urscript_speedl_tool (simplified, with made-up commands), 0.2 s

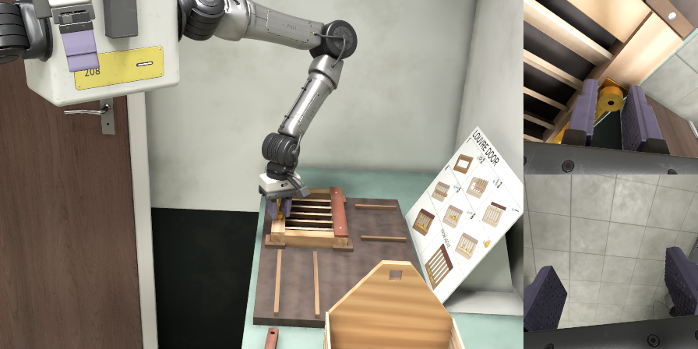R -244 209 878, 13 99 -7, 28 -10 -96, 94. L 60 754 1494, 0 100 0, -92 0 -39, 26. Base. Camera 840, 1 40 92, 100 -2 0

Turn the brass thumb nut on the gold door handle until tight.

right: speedl(in_tool([0.000, 0.000, 0.000, 0.00, 0.00, 0.00]), a=5)
right: rq_move(0)
left: speedl(in_tool([0.000, -0.001, -0.004, -0.01, -0.01, -2.03]), a=5)
left: rq_move(158)
set_base([0.000, 0.000, 0.00])
